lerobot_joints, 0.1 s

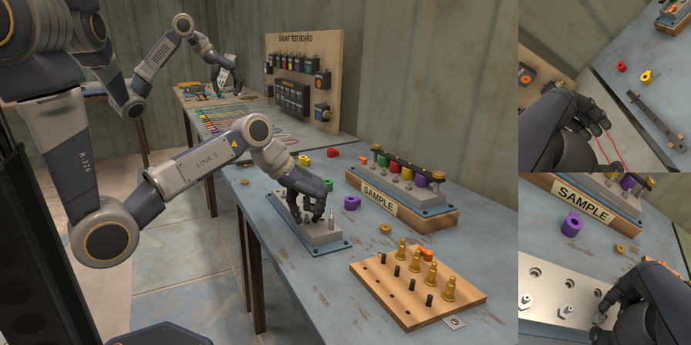R joints 13 9 -29 96 -16 -74 34, 477 -160 45, -1 0 -100, 95 -30 -1, 10, tips 14 29 124, 15 63 125, 7 44 66, -10 41 59, -22 40 52. L joints 70 46 -49 109 51 -96 -4, 438 347 251, 0 0 -100, -98 18 0, 39, tips 15 -20 124, 21 -75 125, 4 -74 125, -12 -75 122, -27 -77 109. Torso joints 635. Base. Camera 204 -688 425, 28 87 -41, 94 -33 -5
{"right_j1.pos": 13.3, "right_j2.pos": 8.9, "right_j3.pos": -29.2, "right_j4.pos": 95.8, "right_j5.pos": -15.7, "right_j6.pos": -73.8, "right_j7.pos": 34.4, "right_grip.pos": 10, "right_thumb_x.pos": 13.7, "right_thumb_y.pos": 28.9, "right_thumb_z.pos": 124.3, "right_index_x.pos": 15.2, "right_index_y.pos": 63.4, "right_index_z.pos": 125.0, "right_middle_x.pos": 6.6, "right_middle_y.pos": 43.6, "right_middle_z.pos": 66.3, "right_ring_x.pos": -9.5, "right_ring_y.pos": 41.5, "right_ring_z.pos": 58.5, "right_little_x.pos": -21.9, "right_little_y.pos": 40.2, "right_little_z.pos": 52.4, "left_j1.pos": 70.1, "left_j2.pos": 46.3, "left_j3.pos": -48.6, "left_j4.pos": 108.9, "left_j5.pos": 51.0, "left_j6.pos": -96.5, "left_j7.pos": -4.4, "left_grip.pos": 41, "left_thumb_x.pos": 14.6, "left_thumb_y.pos": -19.9, "left_thumb_z.pos": 124.4, "left_index_x.pos": 20.9, "left_index_y.pos": -74.5, "left_index_z.pos": 125.0, "left_middle_x.pos": 4.1, "left_middle_y.pos": -74.0, "left_middle_z.pos": 125.1, "left_ring_x.pos": -12.4, "left_ring_y.pos": -75.1, "left_ring_z.pos": 121.7, "left_little_x.pos": -27.3, "left_little_y.pos": -77.4, "left_little_z.pos": 109.4, "t1.pos": 635.1, "forward.pos": 0.0, "left.pos": 0.0, "turn_left.pos": 0.0}

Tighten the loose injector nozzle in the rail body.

{"right_j1.pos": 19.6, "right_j2.pos": 7.3, "right_j3.pos": -26.0, "right_j4.pos": 97.0, "right_j5.pos": 2.8, "right_j6.pos": -67.2, "right_j7.pos": 1.0, "right_grip.pos": 10, "right_thumb_x.pos": 14.1, "right_thumb_y.pos": 28.9, "right_thumb_z.pos": 124.2, "right_index_x.pos": 15.2, "right_index_y.pos": 64.2, "right_index_z.pos": 125.0, "right_middle_x.pos": 6.6, "right_middle_y.pos": 41.6, "right_middle_z.pos": 70.3, "right_ring_x.pos": -9.5, "right_ring_y.pos": 40.5, "right_ring_z.pos": 64.5, "right_little_x.pos": -20.9, "right_little_y.pos": 39.3, "right_little_z.pos": 55.4, "left_j1.pos": 70.1, "left_j2.pos": 46.3, "left_j3.pos": -48.7, "left_j4.pos": 108.9, "left_j5.pos": 51.0, "left_j6.pos": -96.5, "left_j7.pos": -4.4, "left_grip.pos": 41, "left_thumb_x.pos": 15.0, "left_thumb_y.pos": -20.2, "left_thumb_z.pos": 124.3, "left_index_x.pos": 20.9, "left_index_y.pos": -74.6, "left_index_z.pos": 125.0, "left_middle_x.pos": 4.1, "left_middle_y.pos": -74.2, "left_middle_z.pos": 125.1, "left_ring_x.pos": -12.4, "left_ring_y.pos": -75.0, "left_ring_z.pos": 121.6, "left_little_x.pos": -27.2, "left_little_y.pos": -77.8, "left_little_z.pos": 109.4, "t1.pos": 635.1, "forward.pos": 0.0, "left.pos": 0.1, "turn_left.pos": 0.0}
